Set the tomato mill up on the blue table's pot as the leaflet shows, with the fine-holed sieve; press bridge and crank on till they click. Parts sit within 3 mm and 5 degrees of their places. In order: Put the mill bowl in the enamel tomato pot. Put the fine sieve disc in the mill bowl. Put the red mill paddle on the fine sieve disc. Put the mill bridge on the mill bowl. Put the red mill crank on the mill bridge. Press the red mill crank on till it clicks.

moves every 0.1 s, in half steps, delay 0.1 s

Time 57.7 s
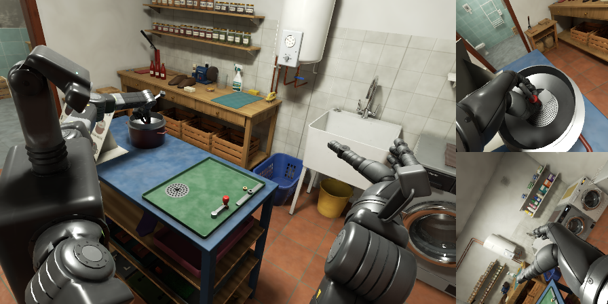C529 R560547348488485598599499512096t515488623i521606624m504606625r487607622l472604602e504614263 L398650593512596526575508434014t515469624i523441625m506440624r490457556l478458551e373595495

L500512498
hold
hold
hold
hold
Lt500492498i500503499m500504499
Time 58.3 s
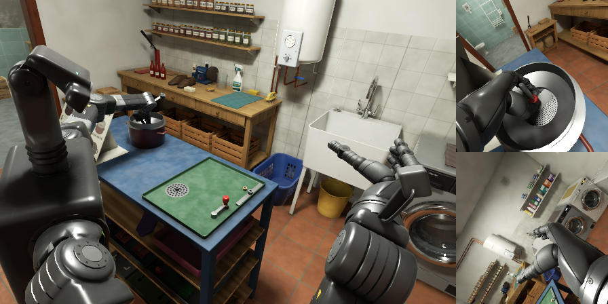C529 R560547348488485598599499512096t515488623i521606624m504606625r487607622l472604602e504614263 L398653593512596526575508434014t515469624i523440625m506440624r490457556l478458551e374596495

Lt499500500i500501500m500501500
Lt500501500i500499500m500499500
Lt500501500i499498500m500498500
Lt500502500i500498500m500498500
Lt500502500i500497500m500497500
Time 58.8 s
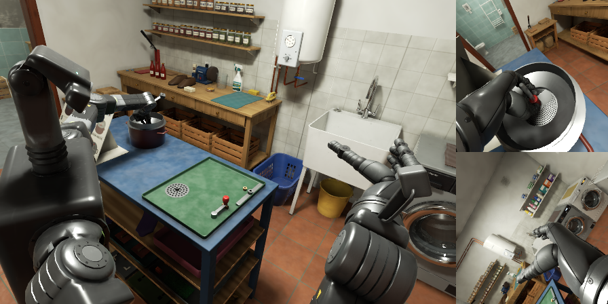C529 R560547348488485598599499512096t515488623i521606624m504606625r487607622l472604602e504614263 L398652593512596526575508434019t515471624i523438625m506438625r490457556l478458551e374596495

Lt500503500i500497500
Lt500501500i500496500m500498500r500502502l500501501
Lm500498500r500502506l501502505
Li500498500r500500505l500501504
Lt501500500m501498500r500501503l500501503
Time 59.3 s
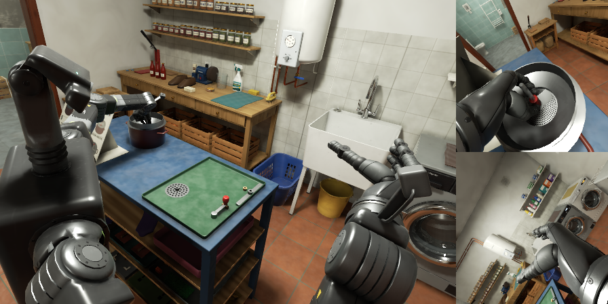C529 R560547348488485598599499512096t515488623i521606624m504606625r487607622l472604602e504614263 L398653593512596526575508434025t514474624i524434625m506434625r490459560l478460554e374596495

Lr500500502l501502503
hold
Lr500500502l501501502
Lr500500502
L502488498t500506500i500494500m500495501r500500502l500499501
L502468498r500500502
L500450498l500499501
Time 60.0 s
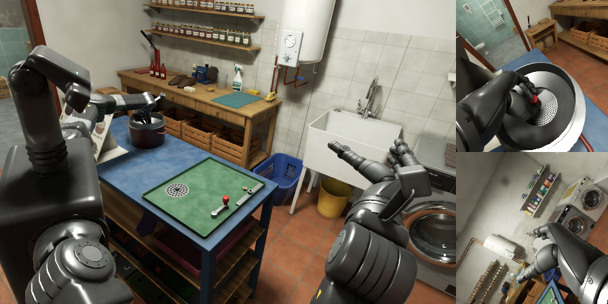C529 R560547348488485598599499512096t515488623i521606624m504606625r487607622l472604602e504614263 L398652593512596526575509434028t515475624i524432625m507431625r490459564l479462558e374596495

L502438498m500498500l500500501
L500432498
L500432500
L507436493500502502500
L524440480e498480496
